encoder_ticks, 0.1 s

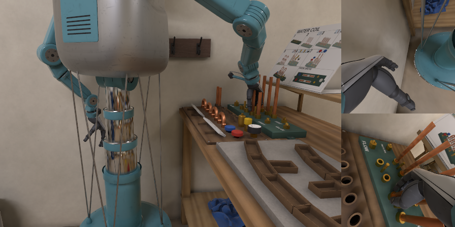R joints 28 57 -58 79 32 -42 61, 430 -447 819, -13 3 -99, 92 -38 -13, 16, tips 15 29 124, 22 62 125, 4 59 123. L joints -26 15 -15 74 5 -37 17, 70 255 621, -52 0 -85, -85 0 52, 96, tips 15 12 123, 21 -106 124, 4 -106 125. Torso joints 437. Base. Camera -720 -690 1078, 83 50 -25, 52 -85 0
2366,2702,1384,2944,2413,1575,2747,16,15,29,124,22,62,125,4,59,123,1752,2214,1875,2889,2105,1624,2238,96,15,12,123,21,-106,124,4,-106,125,437,0,0,2048

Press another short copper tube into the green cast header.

2365,2701,1385,2942,2412,1576,2745,21,16,30,123,22,62,125,3,70,128,1750,2214,1876,2893,2104,1622,2239,96,15,12,123,21,-106,124,4,-106,125,437,0,0,2048
